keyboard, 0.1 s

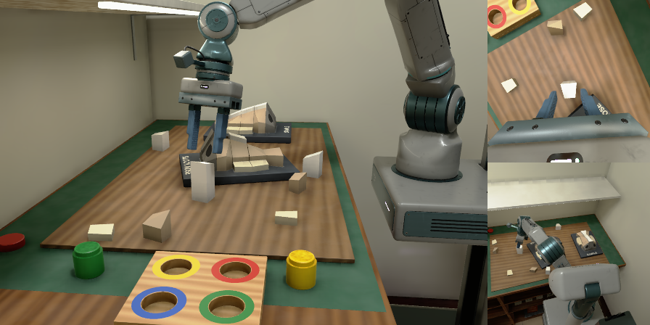R -74 219 811, -13 97 -22, -88 0 48, 46. Base. Camera 334, 0 30 95, 100 0 0

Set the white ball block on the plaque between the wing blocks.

> f5
